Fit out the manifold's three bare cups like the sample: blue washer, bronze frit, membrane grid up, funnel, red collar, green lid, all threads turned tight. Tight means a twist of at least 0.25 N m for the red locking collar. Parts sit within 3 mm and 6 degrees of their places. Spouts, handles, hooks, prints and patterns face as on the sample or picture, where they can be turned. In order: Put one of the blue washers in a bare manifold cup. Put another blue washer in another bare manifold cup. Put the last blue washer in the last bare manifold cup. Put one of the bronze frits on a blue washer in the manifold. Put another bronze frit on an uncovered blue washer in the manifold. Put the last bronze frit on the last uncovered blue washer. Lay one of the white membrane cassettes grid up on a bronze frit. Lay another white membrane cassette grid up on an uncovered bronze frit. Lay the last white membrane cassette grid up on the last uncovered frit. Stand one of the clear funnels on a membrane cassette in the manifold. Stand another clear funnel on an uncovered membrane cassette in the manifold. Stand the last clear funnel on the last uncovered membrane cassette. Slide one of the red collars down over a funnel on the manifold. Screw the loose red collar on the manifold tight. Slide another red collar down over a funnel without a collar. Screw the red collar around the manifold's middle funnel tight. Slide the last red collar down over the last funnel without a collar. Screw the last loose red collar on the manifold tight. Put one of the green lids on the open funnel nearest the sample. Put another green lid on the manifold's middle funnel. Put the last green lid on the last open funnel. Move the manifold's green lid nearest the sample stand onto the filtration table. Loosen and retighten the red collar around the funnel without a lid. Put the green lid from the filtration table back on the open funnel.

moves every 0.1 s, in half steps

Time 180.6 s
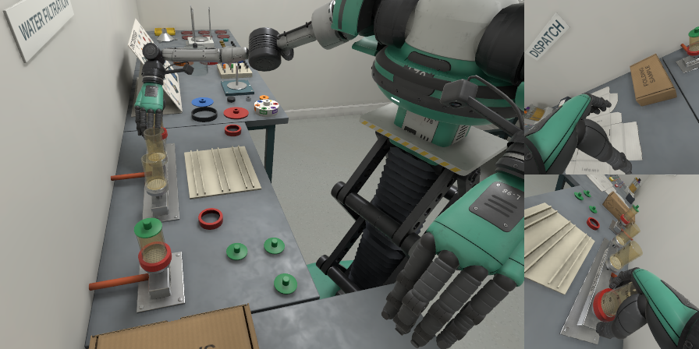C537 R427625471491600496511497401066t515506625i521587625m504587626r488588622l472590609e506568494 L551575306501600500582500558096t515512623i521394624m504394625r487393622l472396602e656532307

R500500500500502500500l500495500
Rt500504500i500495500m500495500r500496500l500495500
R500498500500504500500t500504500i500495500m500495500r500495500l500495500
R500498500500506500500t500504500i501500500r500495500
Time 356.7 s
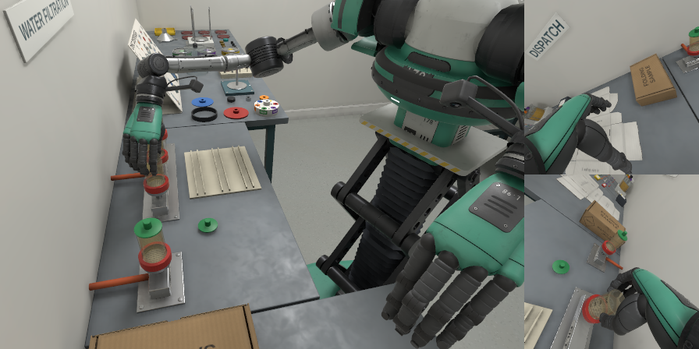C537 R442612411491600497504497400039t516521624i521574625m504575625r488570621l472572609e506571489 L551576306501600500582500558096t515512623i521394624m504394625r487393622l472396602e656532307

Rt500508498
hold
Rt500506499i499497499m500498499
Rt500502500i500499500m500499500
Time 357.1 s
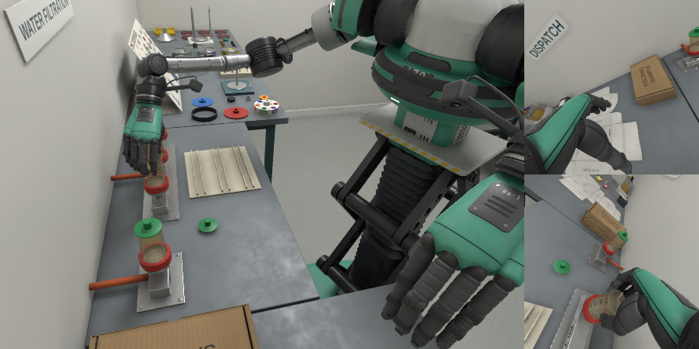C537 R442612411491600497505497400039t515521624i521574625m503575625r488569621l472571609e506571489 L551576306501600500582500558096t515512623i521394624m504394625r487393622l472396602e656532307

Rt500499500i500501500m500501500r500501500l500501500
Rt500499500i500501500m500501500r500502500l500502500
Rt500498500i500502500m500502500r500503500l500503500
Rt500498500i500503500m500503500r500503500l500503500
Rt500494500i500505500m500506500r500507500l500507500
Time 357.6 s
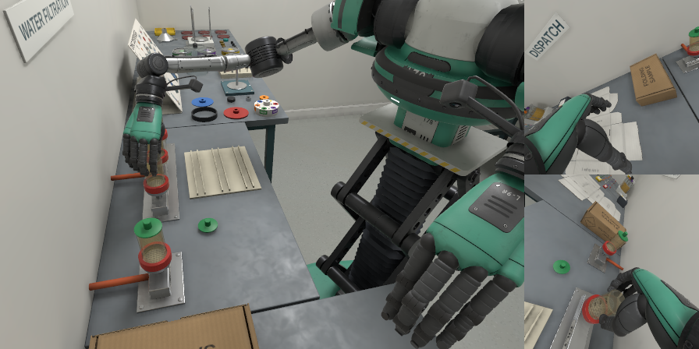C537 R442612411491600497504497400044t515518624i521577625m503578625r488572622l472574609e506571489 L551576306501600500582500558096t515512623i521394624m504394625r487393622l472396602e656532307

Rt500489500i500510500m500510500r500515500l500515500
Rt500489500i500509500l501512500
Rt500493500r500509500
Rl500503499
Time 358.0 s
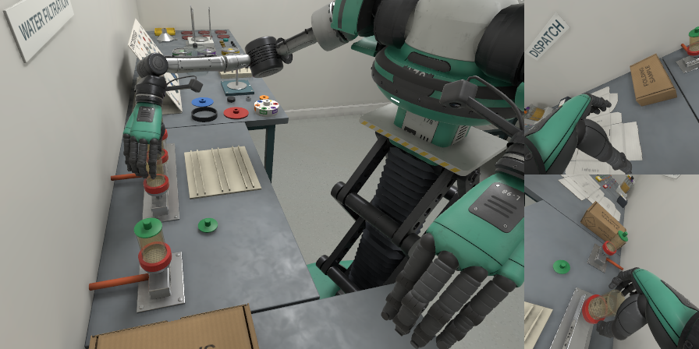C537 R442612411491600497504497400065t515507624i521587625m503587625r488586622l473588609e506571489 L551576306501600500582500558096t515512623i521394624m504394625r487393622l472396602e656532307

Rm501500500
hold
hold
R500504500
R500524500
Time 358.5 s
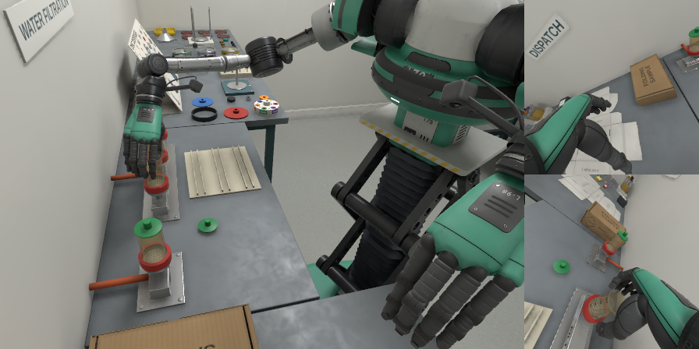C537 R442613411491600497504497400066t515506624i521587625m504587625r488587622l472590609e506571489 L551576306501600500582500558096t515512623i521394624m504394625r487393622l472396602e656532307

R500548500
R500560500
R500556500
R500536500
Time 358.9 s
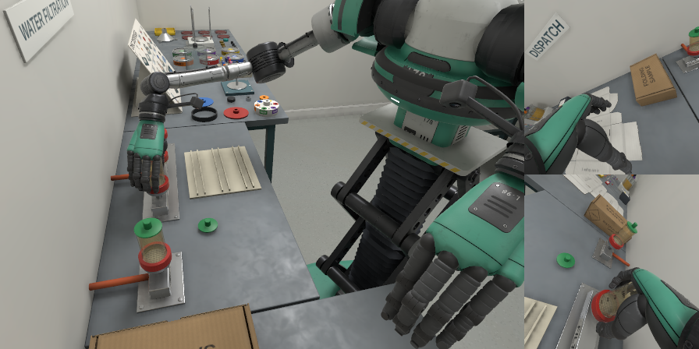C537 R442624411492600497504497400066t515506624i521587625m504587625r488587622l472590609e508575487 L551576306501600500582500558096t515512623i521394624m504394625r487393622l472396602e656532307

R500514500
R500500500
hold
Rt500504500i500497500m500497500r500497500l500495501
Rt500509500i500492500m500492500r500492500l500490501
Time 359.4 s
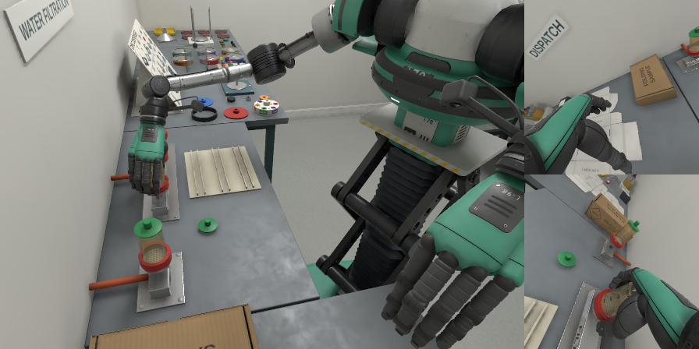C537 R442625411491600497504497400062t515508624i521585625m504586625r488586622l472587609e508575487 L551576306501600500582500558096t515512623i521394624m504394625r487393622l472396602e656532307

Rt500502500i500497500m500496500r500494500l500494500
R500500500500502500500t500507500i500497500r500495500l500496500
Rt501516498i499494499m500497499
R500498500500506500500t501525496i499488499m500494499r500498500
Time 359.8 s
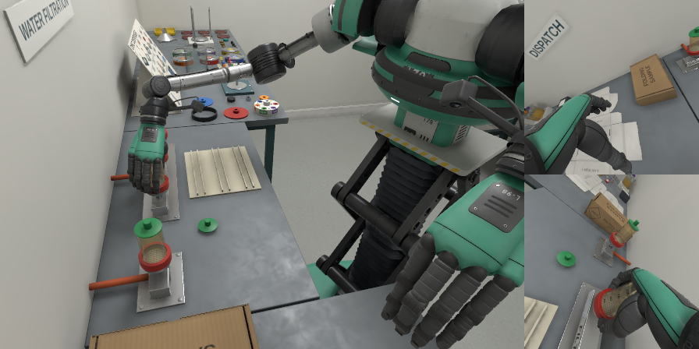C537 R442625411491600497503497400054t515513624i521582625m504582625r488579622l472581610e508575487 L551576306501600500582500558096t515512623i521394624m504394625r487393622l472396602e656532307

R500498500500514500500t501524496
R500498498500542500500t501525496i500486499m500491499r500497500l500498500
R500498496500570500500l500497500
R500498496500584500500i499485498
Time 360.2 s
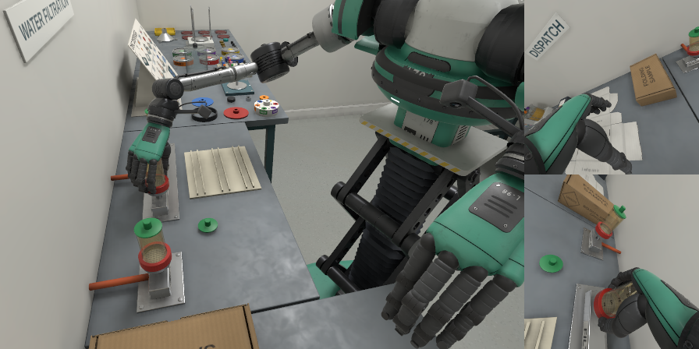C537 R442625411491600500470498405052t515514624i522581626m504582625r488577622l472578610e510576492 L551576306501600500582500558096t515512623i521394624m504394625r487393622l472396602e656532307

R500498496500588500500
R498498496500588500500
R498498496500590500500
R496498498500592500500
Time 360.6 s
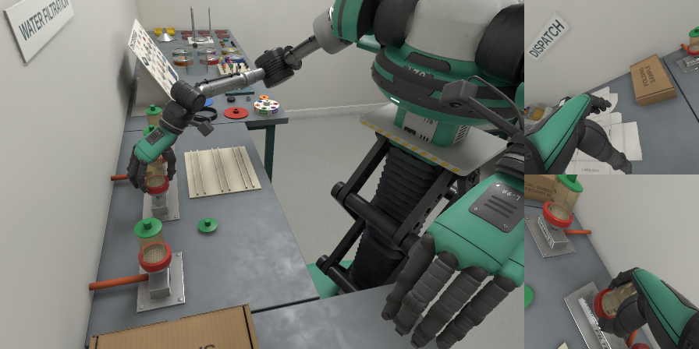C537 R442625410493600505420498440052t515514624i521581625m504582626r488576622l472578610e514580492 L551576306501600500582500558096t515512623i521394624m504394625r487393622l472396602e656532307

R496498498500596500500
R496498500500592500500
R496498500500586502500
R494498502502578500500t506525495r500496499
